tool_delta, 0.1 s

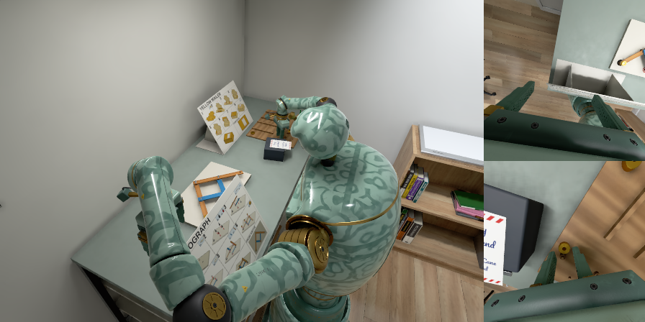R 233 886 1341, 0 100 0, -33 0 94, 32. L -191 592 424, 0 100 0, 43 0 90, 110. Base. Camera 937, 0 63 78, 100 -1 0

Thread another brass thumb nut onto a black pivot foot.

R501500503 L500500500 B500500500
